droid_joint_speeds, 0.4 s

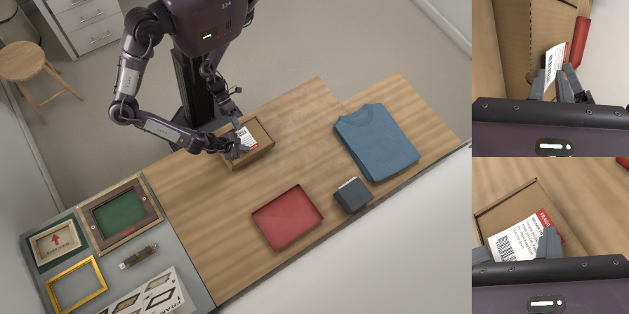R joints 18 39 -60 88 -29 -4 -146, 411 -24 83, 23 71 -66, 90 -41 -12, 0. L joints -26 4 -58 87 59 -3 -83, 306 -3 91, 86 2 -50, 50 0 86, 16. Torso joints 880. Base. Camera 853 -415 1479, -29 22 -93, 53 85 4

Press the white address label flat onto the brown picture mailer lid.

[0.00, 0.00, 0.00, 0.00, 0.00, 0.00, 0.00, 1.00, -0.12, 0.03, -0.07, 0.04, 0.08, 0.09, 0.00, 0.85, 0.000, 0.000, 0.000, 0.000]
